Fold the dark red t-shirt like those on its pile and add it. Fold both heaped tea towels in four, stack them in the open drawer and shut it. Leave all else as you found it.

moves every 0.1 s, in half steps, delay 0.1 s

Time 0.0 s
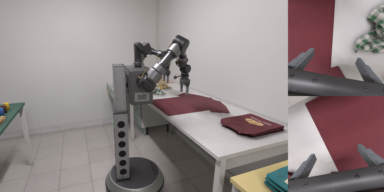C516 R585613657500600500480500598110e563506606 L556609765500600500480500598110e499521782

hold
R506496494500504500500 L498494504500498500500
R513488485500512500500 L496486508500492500500
R521480475500518500500 L493476514502488498500
R524476469500522498500 L491472517502484498500
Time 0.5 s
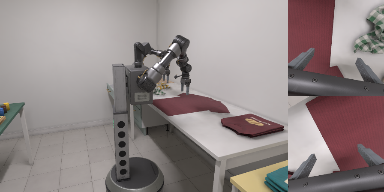C516 R587611654500600500486500599110e563505603 L556607766500600500475500597110e497520782

R526474465500524498500 L489468519502482498500
R530472462500528498500 L491466520502480498500
R534470460500530500500e506494462 L491464524502480498500e475474487
R536468456498532500500e512500455 L489462525502478498500e475470483
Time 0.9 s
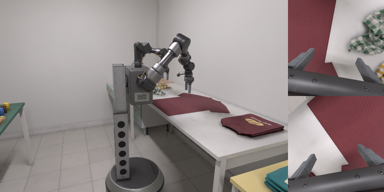C516 R593605647501600500505500600110e563503596 L554600770502600501463499593110e492518781

R538466454498534498500e510500455 L487456527504478498500
R540464452498536498500e512504453 L485454527504476498500
R541462450500538498500e510502455 L486454531502474498500e475472479
R543462448500538498500e504498460 L486454533502472498500e475468475
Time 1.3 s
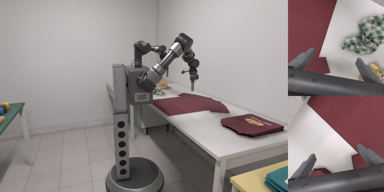C516 R601598637501600499529501596110e566504586 L551591776503600503448499585110e487513778

R543462448498538498500e502498464 L488452531504474498500
R543460446498538498500e506504468 L486452531504474498500e481476481
R543460446498540498500e504504470 L486452533504474496500e481470473
R543460448498540498500e507506474 L486452533504472496500e482470471
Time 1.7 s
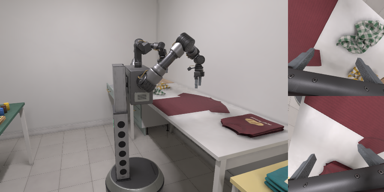C516 R609590627502600498553501585110e566504579 L548582783505600506433499574110e483507773

R543462450500538498500e505506480 L486452531504474498500
R541462450500538498500e501502488 L486452531502474498500
R541464450498536498500e498496496 L487456529502476498500
R540464454498534498500e496494502 L487458529502476498500
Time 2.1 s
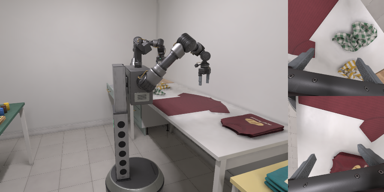C516 R616584618502600497572500570110e567505576 L546573788505600508422499563110e481504770

R536466458498532498500 L487460527504478498500
R534470458500530498500 L489462525504478498500e500476468
R532472460500528498500 L489464523502480498500e502474466
R528474462500526500500 L491468520502482498500
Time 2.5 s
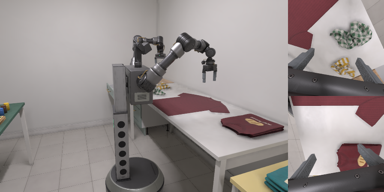C516 R624576608502600496586500550110e566504577 L543565794505599511413500549110e480499764

R526476469498524500500 L493470518502484498500
R523480475498520500500 L493476518502486498500
R515486483498514498500 L495484514502490500500
L496492506
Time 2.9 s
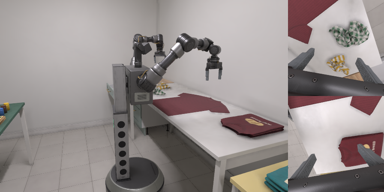C516 R629572603502600495593500538110e567504580 L542560797506599512408500540110e481497761

R502498496
hold
hold
hold
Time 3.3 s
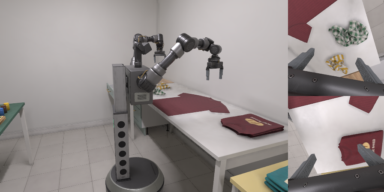C516 R629572602502600495593500537110e567504580 L542559797505599513408500539110e481497761

R500500500 B500500496
B500500490
B500500482
B500500475
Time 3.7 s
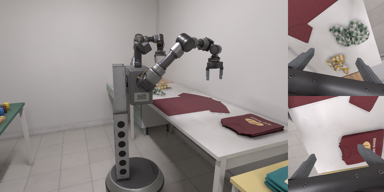C516 R628572599502600495594500535110e565504578 L546560796506599513409500542110e484497761

R500500496 L502498498 B500500467
L502500498 B500500461
B500500455
R500500498 B500500449
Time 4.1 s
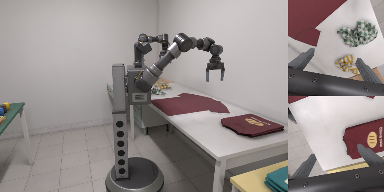C516 R623572582502600495597500525110e558504568 L562560787507599512414500551110e497497759

R500500498500502500500 L502498498 B500500443
B500500438
B500500433
R498500498 L500500498 B500500428
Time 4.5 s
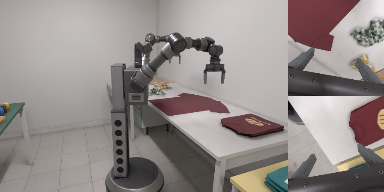C516 R610572556500600494600500507110e544504554 L587560769509599511424500565110e518497752

B500500425
B500500421
R498500498 B500500417
B500500415
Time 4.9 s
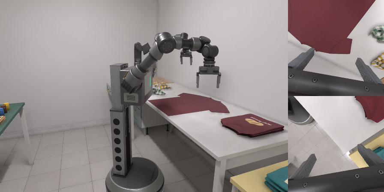C516 R588572527499600494599500484110e523504540 L613560739511599508441500581110e542497739

L500498498 B500500413
B500500413
B500500410
B500500411
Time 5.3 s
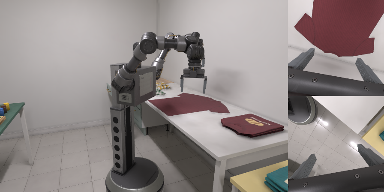C516 R556572502498600495592500460110e497504530 L634559701513599505463500593110e565497718

L498500500 B500500410
B500500411
B500500414
B500500416
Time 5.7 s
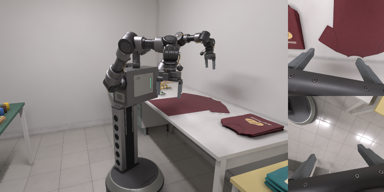C516 R523572486497600496580500440110e475504527 L643560663514599503485500599110e579497699

B500500419
B500500421
B500500426
B500500430
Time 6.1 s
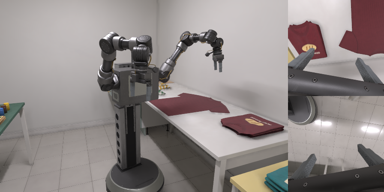C516 R483572478496600496562500422110e443504531 L644560618514599499510500599110e591497666

L500500502 B500500435
B500500440
R502498500 L500500504 B500500446
B500500452
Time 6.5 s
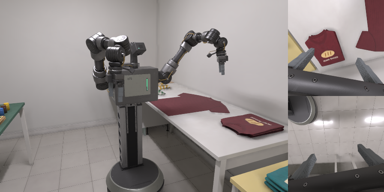C516 R454572479495600497548500412110e425504538 L637560589513599497528500596110e594497645

B500500457
R502500502 B500500464
B500500471
L502500502 B500500479
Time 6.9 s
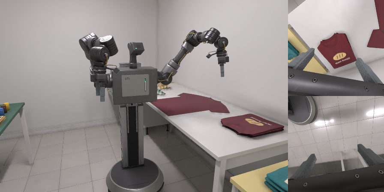C516 R439572481495600498539500408110e416504542 L632560573513599495537500593110e594497634

B500500485
R504498500 L502500504 B500500492
hold
R502500500
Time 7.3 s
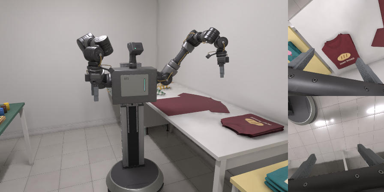C516 R433572483495600498535500406110e412504545 L629559567513599495541500591110e594497628

hold
hold
hold
B498500500
B491500500
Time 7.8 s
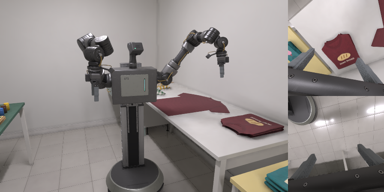C516 R433572483495600498535500406110e412504545 L629560567513599495541500591110e594497629

B481500500
B472500500
B463500500
B455500499
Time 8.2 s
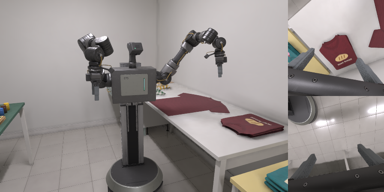C516 R432572490495600498535500406110e411504552 L628560575513599495541499591110e593497635

B447500499
B441500500
B436500500
B431500500
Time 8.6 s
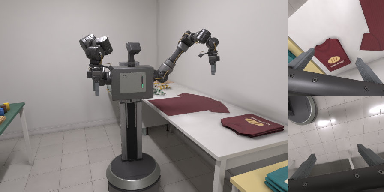C516 R427572516495600498535500406110e406504579 L623560600513599495541500591110e587497662

B428500500
B427500500
B426500500
B427500499
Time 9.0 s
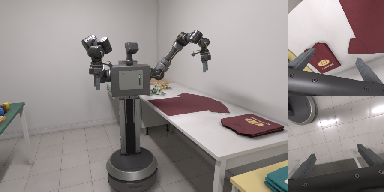C516 R421572546495600498535500406110e400504608 L617559630513599495541500591110e582497691

B429500499
B434500500
B437500500
B443500500
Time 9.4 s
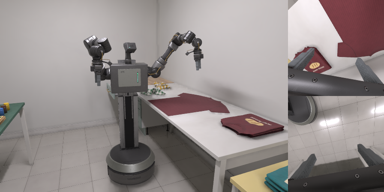C516 R415572574495600498535500406110e394504636 L612559658513599494541500591110e576497719

B449500500
B457500500
B465500500
B475500500
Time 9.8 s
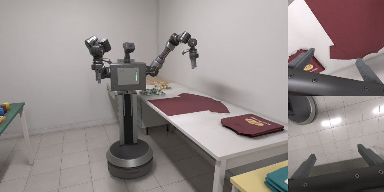C516 R412572592495600498535499406110e391504654 L608559677513599494541500591110e573497737

B484500500
hold
hold
hold
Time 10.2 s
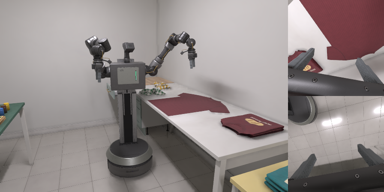C516 R411572596495600498535500406110e390504658 L607559680513599494541500591110e572497741

B499500502
B499500508
B500500517
B500500528
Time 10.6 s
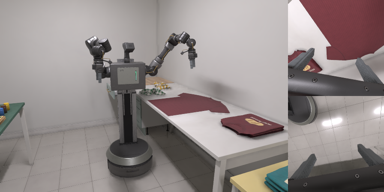C516 R414572595495600498537500407110e392504657 L608559683513599495539500592110e572497744

R504500498 L504502500 B500500537
B500500545
R504498502 L502500504 B500500553
B500500559
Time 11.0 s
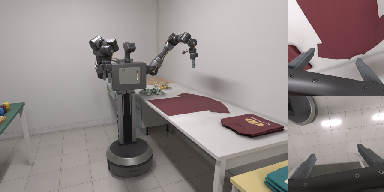C516 R434572591495600497548500412110e405504651 L616560703513599497527500596110e573497759

B500500566
L500500502 B500500572
R502500500 L500500502 B500500577
B500500580
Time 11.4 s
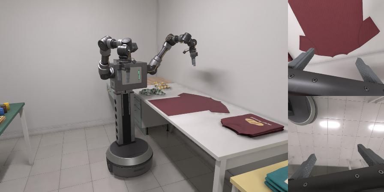C516 R462572591496600496563500422110e420504645 L622560733514599499510500599110e570497777

B500500584
R500500502 B500500586
B500500586
B500500587
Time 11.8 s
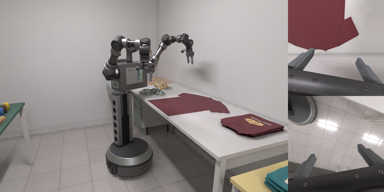C516 R506572601497600495581500442110e453505641 L621560780514599503483500599110e557497811

B500500585
L498500502 B500500581
B500500579
B500500574
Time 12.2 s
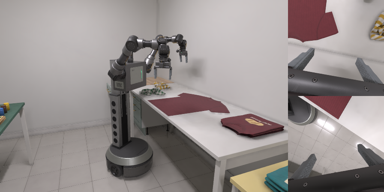C516 R540572618498600495593500463110e480505645 L610560820513599506460500592110e540497835

R498500498 L500498498 B500500569
B500500562
B500500556
R498500498 B500500548
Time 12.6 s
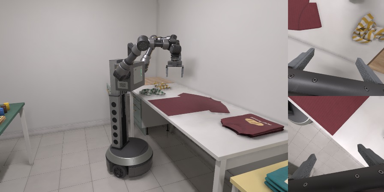C516 R563572637499600494598500480110e499505652 L594560848511599508444500583110e524497850

B500500539
R498498496 L500500498 B500500531
B500500522
L502500496 B500500512
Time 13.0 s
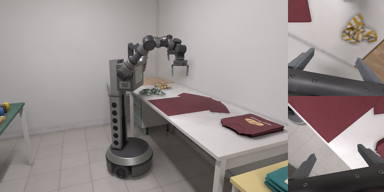C516 R573572647500600494599500489110e507504656 L585560861511599509437500578110e516497856

R498502496 L502498496
hold
hold
hold
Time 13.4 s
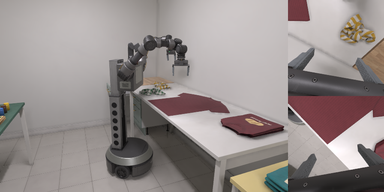C516 R574572648500600494600500491110e508504657 L584559862511599509436500577110e514497857

R500498502
hold
hold
L500500498
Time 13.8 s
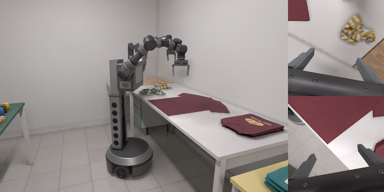C516 R574572649500600494600500490110e508504657 L584560862510599509436500577110e514497857

hold
hold
hold
R495504512500500500497 L505510490500512500497
R491508522500502500500 L511518477500524498494
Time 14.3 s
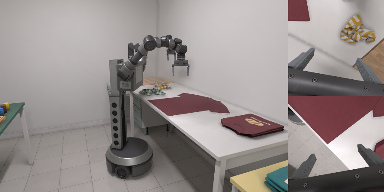C516 R574572649500600494600500490110e508504657 L584560862511599509436500577110e514497857

R487510529502502500494 L512526469500532498500
R488510531502502500491 L512524469500532498496
R486510531502502500500 L512526469502532500500
R488512531502502500497 L515526471502532498497
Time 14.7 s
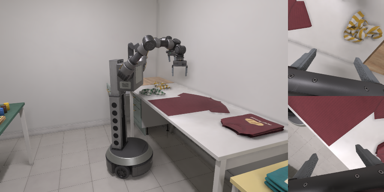C516 R571574654500600495599500489100e506504654 L587564856513599507454500589100e515499859

R488514531502502500500 L515528471502532498500
R488514531502502500497 L515526471502532498497
R486514533 L513526471502534500500e515514511
R486514533502502500496 L515526471502534498497e519520517
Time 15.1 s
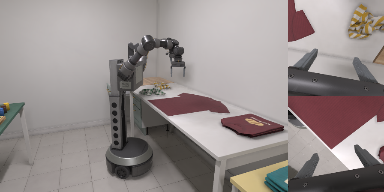C516 R569577661500600496599500488094e505504652 L590570850515599505474499597094e517501861

R484514533500504500500 L513528471502534498500e519520515
R484514533500504500497 L515528471504534498497
R484516531 L515528471504536498500
R484518531502502500497 L515528471504536498496e520514505
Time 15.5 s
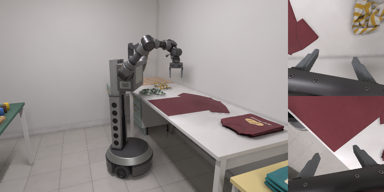C516 R566580667500600496599500485087e505505650 L592576844517598504498497600088e521503862

R484518531 L513528471504536500500e522516507
R484518533502504500497 L515528473504534500497
R484518535 L515530473504536498500e522516503
R482520533502504500497 L515530473504536498497e524522507
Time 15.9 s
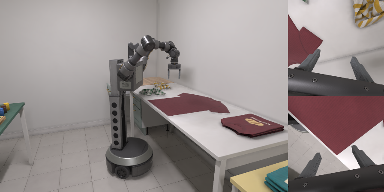C516 R563583674500600497599499483081e505506649 L595581839519598502522494597081e525506863

R482520533 L513528473506536498500e524520505
R482520533502502500497 L513528475506536500497
R482520533502502500500 L515528475506536498500
R480522533502504500497 L515530475506538498497
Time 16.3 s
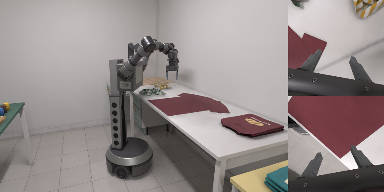C516 R560587679500600498598499482075e506507648 L598586834520598501543490590075e529509863

R480522533502504500500 L513530475506538498500
R480522533502504500497 L513530475506538500497e526512493
R482522533 L513530475508538500500e528514493
R482524533502504502497 L515530477508536500500
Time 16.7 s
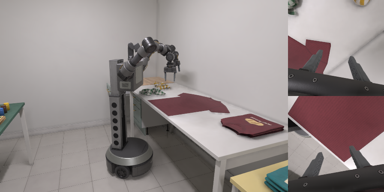C516 R556592687501600499598499479069e508509647 L601593829521598500567486573069e535511861

R480524533 L513530479508536500500e526516495
R478524533500504500500 L513530479506538498495e526522499
R478524535 L513530479506538498500e524522499
R480524535500504500495 L513530481508538500497
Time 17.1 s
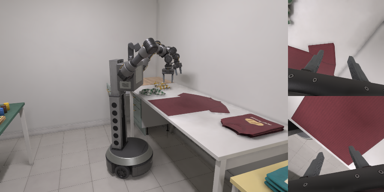C516 R552597694500600499597500477066e511511649 L603599824522598500583482552064e540515860

R480524533 L513530481508536500500
R480526531502504500497 L513530481508538500500
R478528531502504500500 L511530481508538498500e522518495
R478526533502504500500 L511528483508538500495e526526499
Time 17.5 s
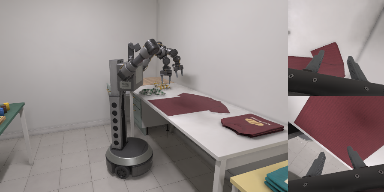C516 R548601699500600499597500475058e513512650 L606605821522598499593480531061e543516857

R478526533 L511528485508536500500
R478526535500504500496 L511530485508536500500
R478526531 L511530485508538498500
R478526531500504500497 L509530485508538500496e520518493
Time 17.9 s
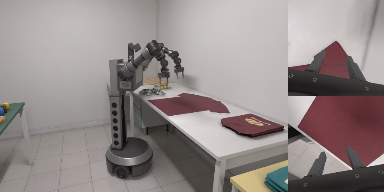C516 R543607707500600499596500472054e518515655 L608611817522598499598478502056e549520855

R478526531502504500500 L509528487508536500500e520520493
R478526533 L509530489508536500500
R480526531500504500500 L511528489508536500500
R478526529500504500496 L509528489508536500496
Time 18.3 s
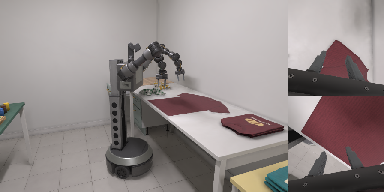C516 R540612713500600500595500470051e521517658 L610617815522597499595478479052e552523853

R478528529 L509526489508536500500e520518493
R476528529500504500500 L509528489508536500500e520526499
R476528529 L510528491508536500500e520524495
R474530529500504500497 L510528493508534502496
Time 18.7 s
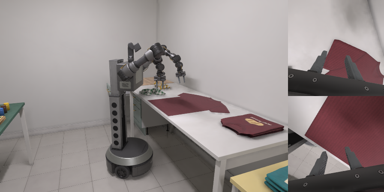C516 R535618719500600500594500467047e526520665 L612623813522598499585480452048e556528851

R471530526 L510526491508534502500
R469530524502504500500 L507526490510534501500
R469532524e514514533 L508528492510534501500
R469532526500504500497 L510526493508534504497
